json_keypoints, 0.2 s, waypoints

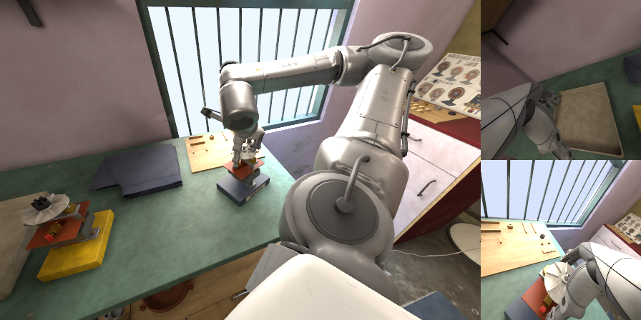R 375 -455 144, 14 4 -99, 9 -100 -3, 94, tips 10 -4 133, 25 106 135, 7 106 135, -11 43 71. L 658 189 276, 0 0 -100, -100 0 0, 104, tips 9 10 133, 25 -112 135, 6 -113 135, -11 -113 131. Base. Head -54 38. Camera 105 -71 498, 46 -63 -62, -81 -59 0
{"right": {"points": [358.0, -460.3, 262.4, 369.7, -398.8, 145.3, 380.4, -511.9, 142.2], "thumb": [9.7, -4.0, 133.5], "index": [25.4, 105.9, 135.4], "middle": [6.8, 105.9, 135.0], "ring": [-10.7, 43.2, 71.3]}, "left": {"points": [658.6, 189.1, 395.6, 596.4, 189.2, 275.8, 720.1, 189.3, 275.5], "thumb": [8.8, 9.9, 133.1], "index": [24.9, -112.5, 134.8], "middle": [6.5, -112.5, 135.3], "ring": [-11.4, -113.3, 131.3]}, "base": [0.0, 0.0, 0.000], "head": [-0.938, 0.672]}

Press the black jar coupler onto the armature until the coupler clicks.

{"right": {"points": [358.5, -460.2, 263.6, 370.2, -398.7, 146.5, 380.9, -512.0, 143.3], "thumb": [9.4, -4.0, 133.4], "index": [25.2, 105.7, 135.4], "middle": [6.6, 105.3, 134.7], "ring": [-10.8, 44.0, 70.9]}, "left": {"points": [658.8, 189.1, 395.5, 596.7, 189.2, 275.6, 720.4, 189.3, 275.4]}}
